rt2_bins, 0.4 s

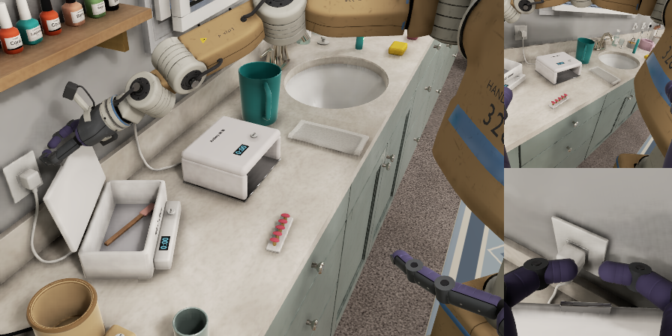R 737 -473 1080, 84 -26 -48, -29 -96 1, 15, tips 0 -16 130, 0 16 130. L 296 100 1247, -9 -99 -11, -97 6 25, 126, tips 0 75 146, 0 -74 147. Camera 610 373 1579, -25 -78 -58, -95 31 -1

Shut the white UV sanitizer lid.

0 127 128 117 128 128 125 224 128 128 128 128 128 128 128 128 128 128 128 128 0 128 128 128 128 128 128
